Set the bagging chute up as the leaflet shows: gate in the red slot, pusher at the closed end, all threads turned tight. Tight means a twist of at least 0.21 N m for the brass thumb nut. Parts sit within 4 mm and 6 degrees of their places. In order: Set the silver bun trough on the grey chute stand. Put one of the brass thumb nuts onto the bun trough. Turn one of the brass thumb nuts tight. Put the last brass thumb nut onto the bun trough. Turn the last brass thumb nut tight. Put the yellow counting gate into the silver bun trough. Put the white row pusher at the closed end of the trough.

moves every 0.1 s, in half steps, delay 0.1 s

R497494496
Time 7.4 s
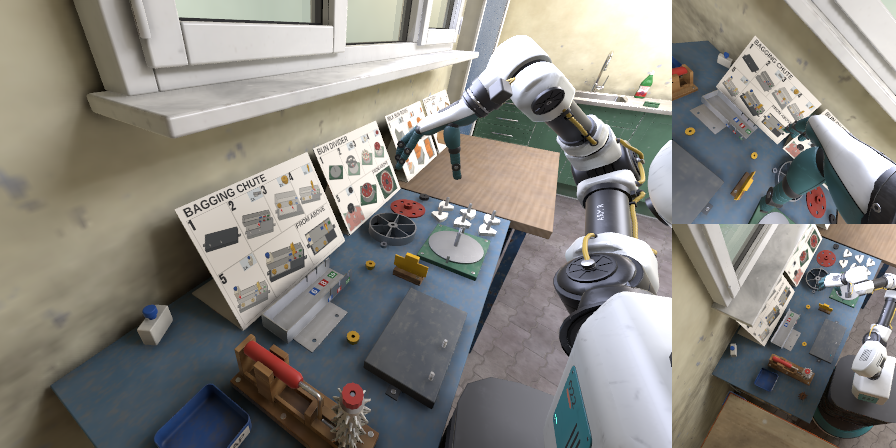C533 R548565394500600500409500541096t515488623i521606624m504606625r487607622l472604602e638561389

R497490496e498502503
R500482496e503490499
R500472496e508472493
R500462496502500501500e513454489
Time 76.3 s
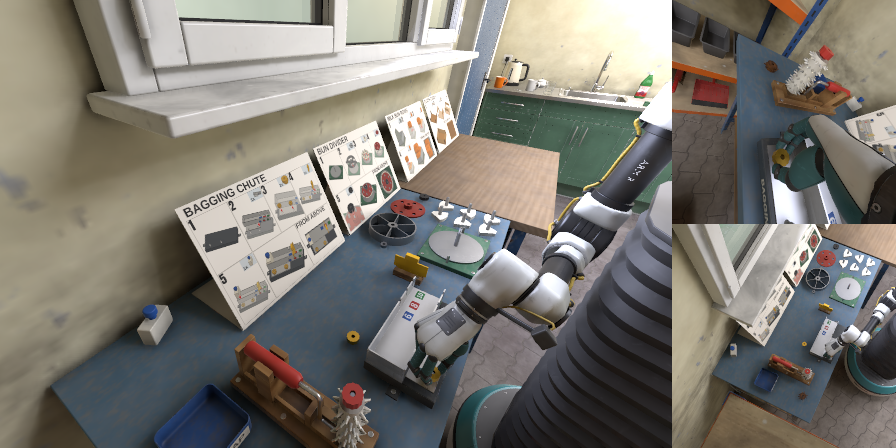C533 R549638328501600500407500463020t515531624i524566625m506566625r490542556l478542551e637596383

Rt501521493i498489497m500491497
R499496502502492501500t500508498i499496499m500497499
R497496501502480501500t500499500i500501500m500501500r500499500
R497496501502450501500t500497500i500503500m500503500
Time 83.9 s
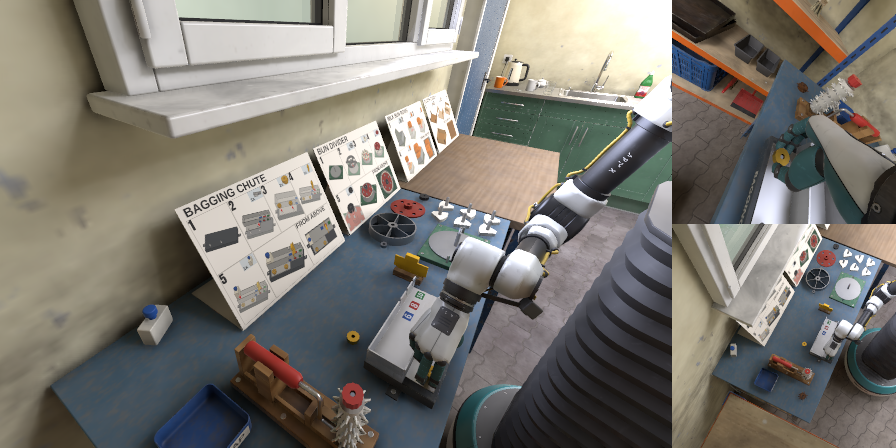C533 R549638328501600500426501432020t516532624i524566625m506567625r491541557l479541551e630594391

R499496502501540503500r499501499l500501500
hold
Rt500517494i498491497m499493497
Rt500520493i498490497m499491497r500501500
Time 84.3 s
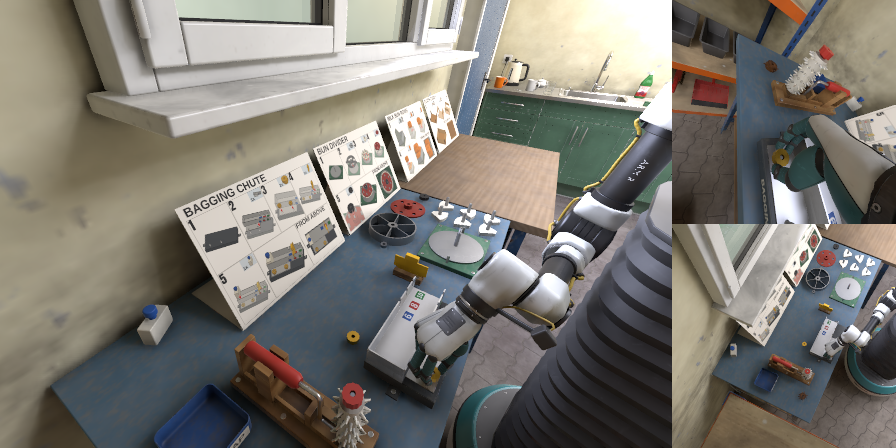C533 R549638328500600499407500463020t516531624i524565625m507566625r490542556l478542551e637596383

R499496502502496501500t500510497i499495498m500496498
R497496501502488501500t500499500i500500501m501500500r500499500
R497496501502464501500t500498500i500502500m501503500r500499500
R499496502502430501500t499496500i500504500m500505500
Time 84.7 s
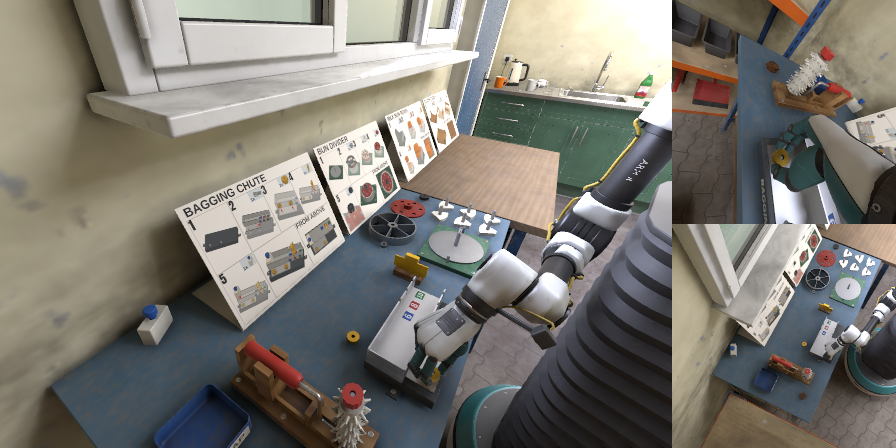C533 R549638328500600500408500460021t517530624i525566625m506566625r490543556l478542551e636596383

R499498502501406498500t499494500i500506499m500507500r500499502l500499501
R502498501501398498500t498493500m500503500r500497503l500500503
R501496498498396499500t499496500i499502500r500499506l500499504
R504496497498396499500l501497504
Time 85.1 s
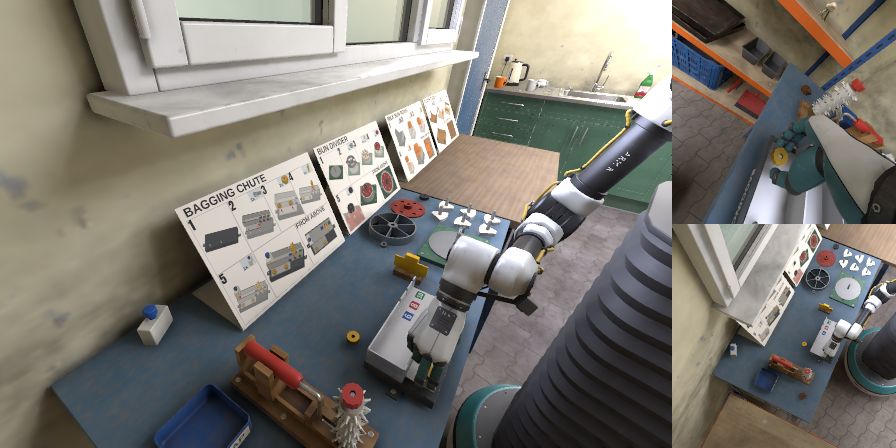C533 R548638328500600502446501416034t516523624i525571625m507572625r490540558l478541552e624592395

R502494497498392499500r500499503l501498505
R501494498498390499500r500500502
R501494498498390499500r500500502
R501494498498388499500r500500502l500500502
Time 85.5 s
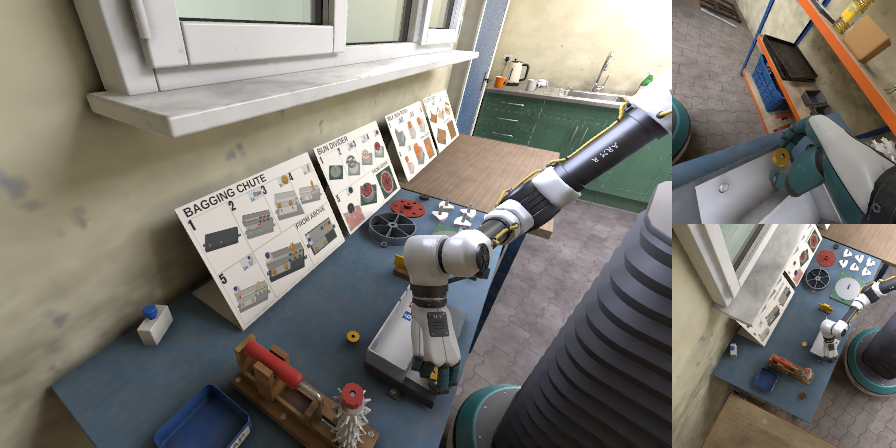C533 R548638328499600501528502404035t515521624i524572625m507572625r490540564l479539558e605584388

R501494498499394497500r500500502l500500501
R501494498499432497500t498498500
R500494500
R501496503498492499500t497495500
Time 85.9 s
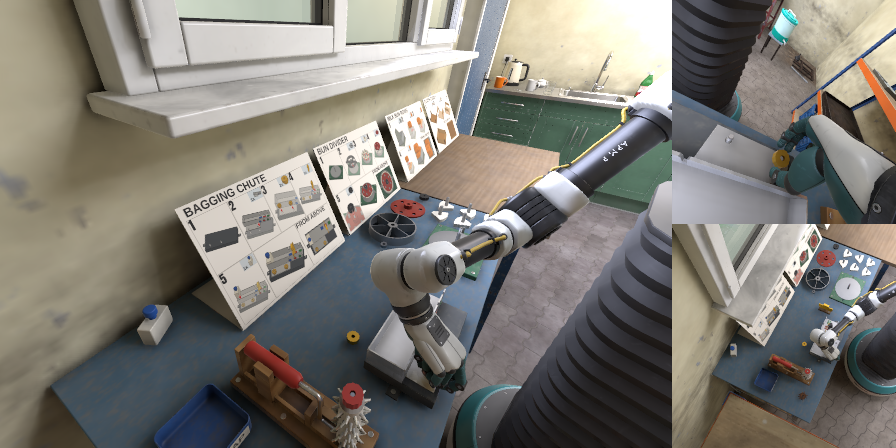C533 R548638328499600500576501435032t517525624i524572625m507572625r490540566l478539560e598581374

hold
Rt497494501
R499496502500500500500t498501501i500496500m500496500
R497496501500504500500t499502500
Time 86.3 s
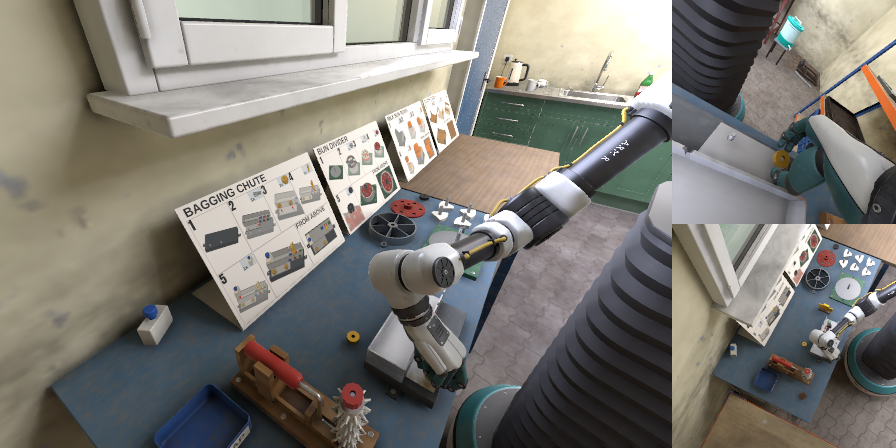C533 R549638328500600500578500437031t515525624i524571625m507571625r490540566l478539560e598581374

R499496502498506499500t500504500i500496500m500496500
R502498501498500499500t500504500i500496500m500501500
R503498499500496500500t500500501i500501500m499500500
R503496499500498500500t501508498i499496499m499495499r500501499l501500499
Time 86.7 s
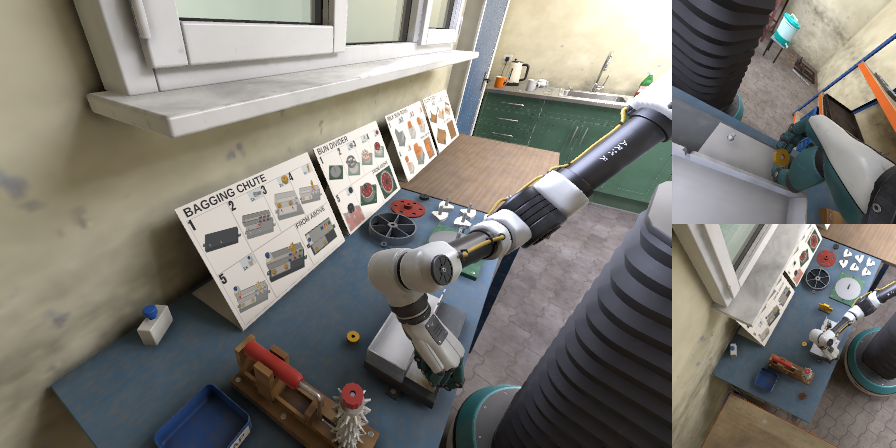C533 R548638328500600500576500435024t515529624i524568625m507569625r490540566l478539560e598581374

R503496499500510500500t502523491i498487496m499487495r500501498l501500497
R502496501499550502500t505537482i498480493m499481492r500500497
R502496501499588502500t504530487i498484495m500484494r500500497l501500497
R504496500499606502500t502525489i498485495m500487495r500500497
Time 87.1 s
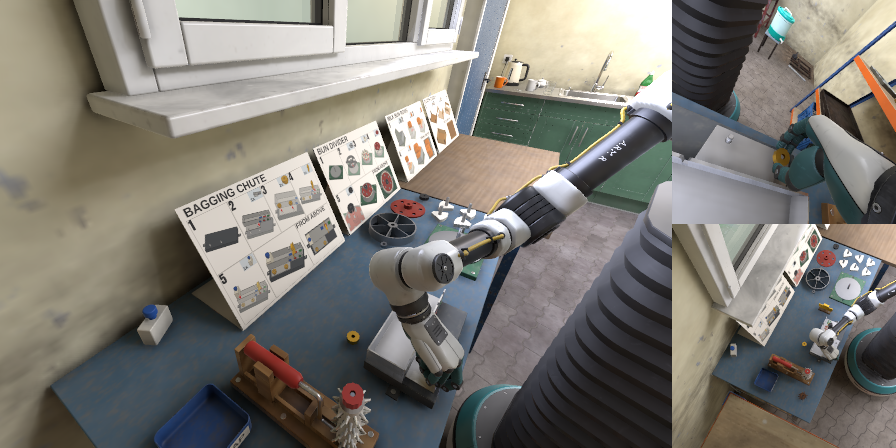C533 R548638328500600501566501425019t516533623i524566625m505567624r490540564l479539557e600582379

R504496500500610500500t503529486i497483494m500485493r500500497l500500498
R503496499499606502500t503530485m500484493r500500497l500500498
R501496498499602502500t503528488i497484495m500485494l500500498
R501496498499602502500t503526488r500501497l500501498
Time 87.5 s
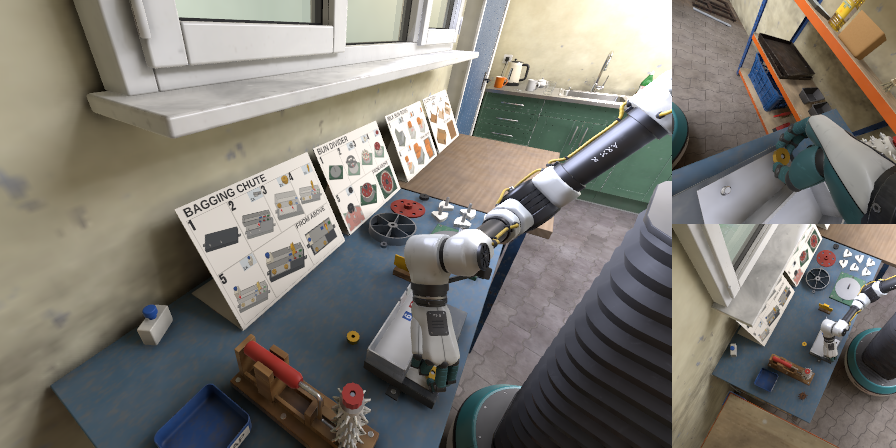C533 R549638328500600501496501400018t515533623i524566625m506567624r490540560l479539554e613587396

R501496498499600502500t502523491i498486496m500488496l500501498
R501496498502602501500t500516494i498490497m500492497r500501498
R499496497502602501500t500515494r500501498l500501499
R498496499502586501500t500514495i498491497m500492497l500501499
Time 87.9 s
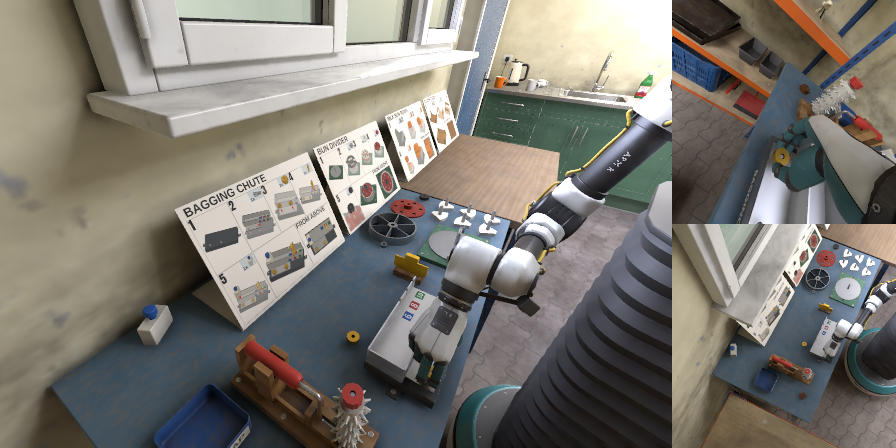C533 R549638328501600500429501430019t516532623i524566625m506567625r490541557l479540552e630594392

R500494500503550504500t500517494r499501499l500501499
Rt501520493i498490497m500491497r499502500
R499496502502502501500t502525490i498488496m499489495
Rt503529487i498485495m499486494r500501500
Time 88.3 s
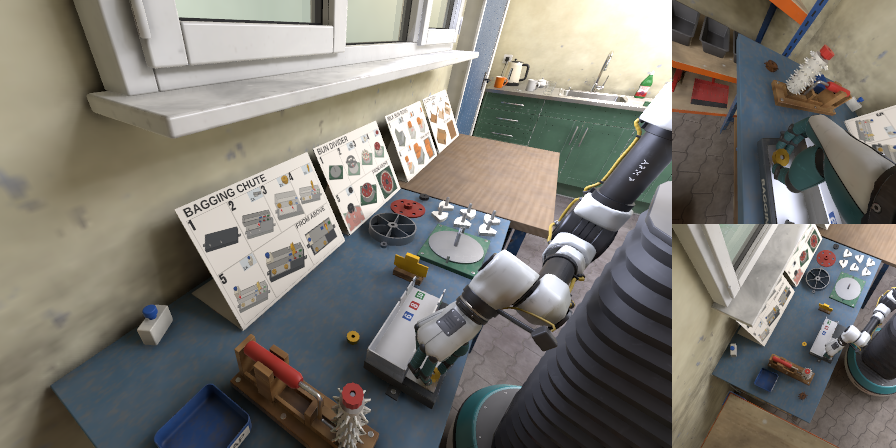C533 R549638328500600500407500463020t516531623i524566625m507566624r490543556l478541551e637596382

R499494502500496500500t501518494i499491498m500492497
R497494501502490501500t500503499i500499500m500499500r500499500
R497494501502470501500t499498500i500502500m500502500
R497496501500438500500t499496500i499504500m500505500
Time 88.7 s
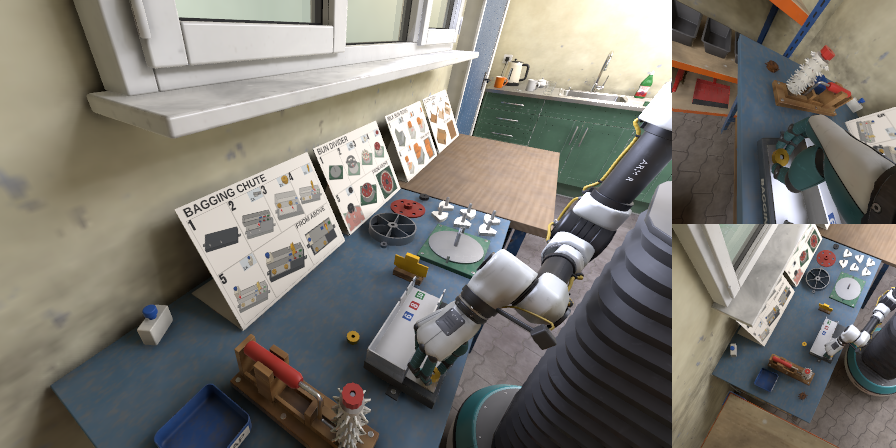C533 R549638328500600500408500461020t517531623i524566625m506566624r490543556l478541551e637596383

R499498502500410500500t499497500i499505500m501505500
R502498501500400500500t499498500i500502500m500502500
R501496498500398500500t499497500m500501500r500499502l500499501
R501496498499396497500t499496500i500501500r500499504l501498505
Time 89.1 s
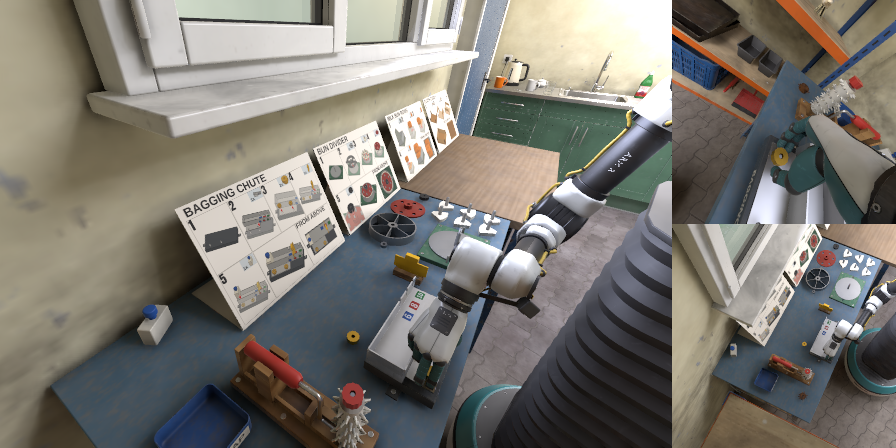C533 R548638328499600501443501418029t516526624i523571625m507571624r490542556l478541551e626592395

R502496497499394497500t499497501m500501501l501498505
R501494498498392499500t500498501r500499506l500499502
R501494498498390499500l500500502
R500494500498388499500t500499500r500499504
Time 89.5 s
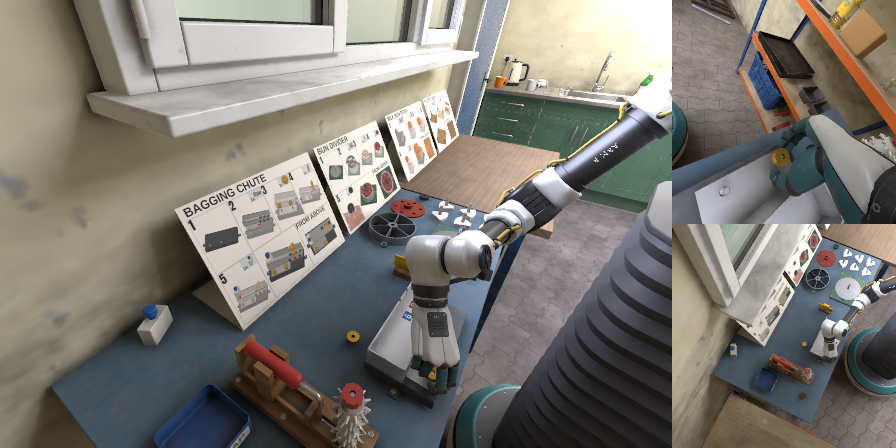C533 R548639328499600502514502401034t515523624i523571625m506571625r490541561l478539555e609586393

R503494499499390497500r500500502
R503494499499422497500r500500502l501500502
R501494498498464499500t497496500r500500501
Rt497496500l500500502
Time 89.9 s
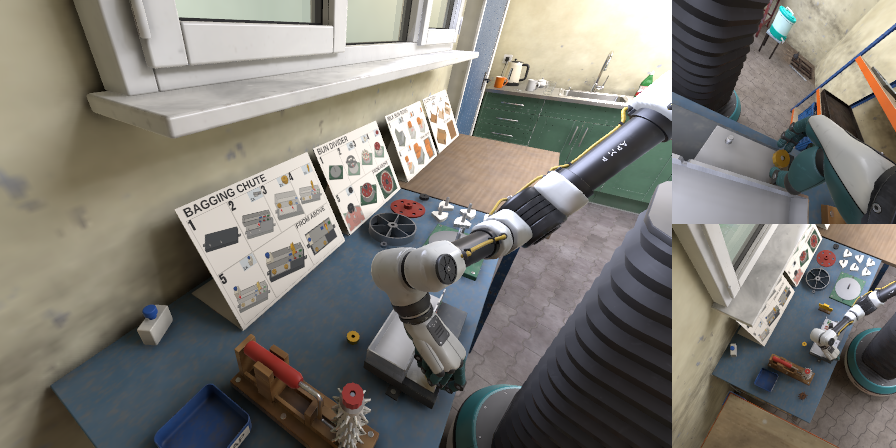C533 R548638328499600500575501434032t517525624i523572625m506571625r490540565l478539557e599581375

Rt497495500
Rt498500500i500498500m500496500l500500501
R499496502498502499500t499502500i500496500m500495500
R499496502498506499500t500503501m500495500
